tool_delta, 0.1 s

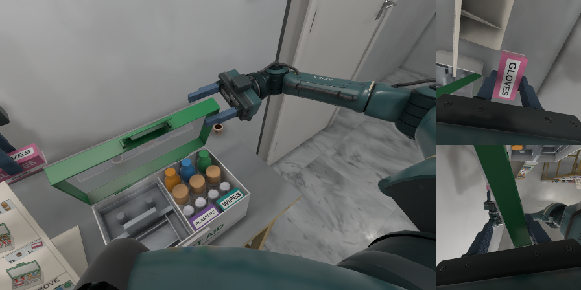R -36 280 367, -85 4 -52, 51 27 -81, 62. L -392 310 251, -1 100 1, -64 -1 76, 42. Base. Head -22 47. Camera 553, 0 73 68, 100 0 0

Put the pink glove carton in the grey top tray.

R504476507509503516500 L555501473501501508495 B500500500 E501500
